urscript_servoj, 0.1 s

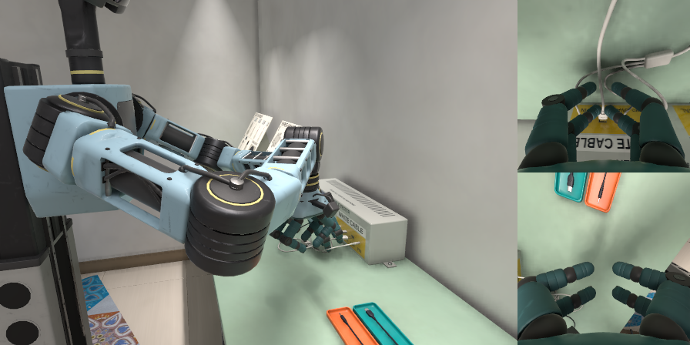R joints 64 44 -68 108 -107 99 40, 451 -163 101, 0 0 -100, -95 -32 0, 20, tips 19 -18 109, 19 18 109, -19 18 109, -19 -18 109. L joints 57 7 -68 72 -145 79 145, 583 -13 35, 40 -5 -91, 6 100 -3, 19, tips 19 18 131, 19 -18 131, -19 -11 130, -19 9 129. Torso joints 661. Base. Camera 230 -763 430, 21 95 -25, 97 -22 -3
servoj([1.1143, 0.7621, -1.1788, 1.8790, -1.8675, 1.7250, 0.7001]) # right
rq_move(210) # right
set_thumb([0.019, -0.018, 0.109]) # right
set_index([0.019, 0.018, 0.109]) # right
set_middle([-0.019, 0.018, 0.109]) # right
set_ring([-0.019, -0.018, 0.109]) # right
servoj([1.0030, 0.1198, -1.1861, 1.2577, -2.5233, 1.3805, 2.5345]) # left
rq_move(211) # left
set_thumb([0.019, 0.018, 0.131]) # left
set_index([0.019, -0.018, 0.131]) # left
set_middle([-0.019, -0.011, 0.130]) # left
set_ring([-0.019, 0.009, 0.129]) # left
set_torso([0.661])
set_base([0.000, 0.000, 0.0000])

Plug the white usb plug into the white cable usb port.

set_thumb([0.019, -0.018, 0.108]) # right
set_index([0.019, 0.017, 0.109]) # right
servoj([1.0055, 0.1148, -1.1857, 1.2492, -2.5227, 1.3787, 2.5322]) # left
rq_move(212) # left
set_thumb([0.019, 0.017, 0.131]) # left
set_middle([-0.019, 0.003, 0.123]) # left
set_ring([-0.019, -0.004, 0.122]) # left
set_base([0.000, 0.000, 0.0001])
